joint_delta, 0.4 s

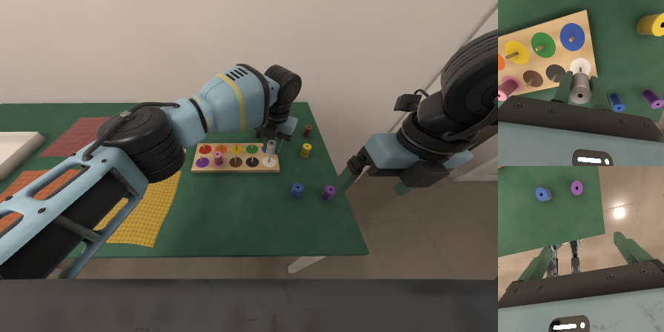R joints 6 141 30 134 -55 59 -123, 362 -236 200, 0 0 -100, 0 -100 0, 110. L joints 114 -10 -85 47 82 -91 30, 584 -74 83, -1 0 -100, -44 -90 0, 30. Torso joints 384. Base. Head 0 52. Camera 198 0 480, 62 0 -79, 0 -100 0

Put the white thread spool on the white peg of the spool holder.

L486498496495491511498497 B500500500
